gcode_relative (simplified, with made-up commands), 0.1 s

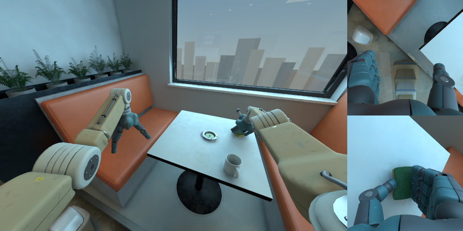R 615 -812 871, 39 -33 -86, -22 -94 26, 39, tips 0 -37 181, 43 28 184, 14 28 184, -14 28 184, -43 28 184. L 680 -2 982, 0 0 -100, 0 -100 0, 156, tips 0 97 180, 43 -93 183, 14 -93 183, -14 -93 183, -43 -93 183. Camera 113 -40 1432, 81 -32 -49, -37 -93 0

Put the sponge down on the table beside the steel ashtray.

T1 G91 G1 X0.0 Y0.0 Z0.0 A0.0 B0.0 C0.0 S40.7
T1 M100 (thumb) 0.0 -6.6 1.0
T1 M100 (index) 0.0 7.1 1.1
T1 M100 (middle) 0.0 7.1 1.1
T1 M100 (ring) 0.0 7.6 1.2
T1 M100 (little) 0.0 7.1 1.1
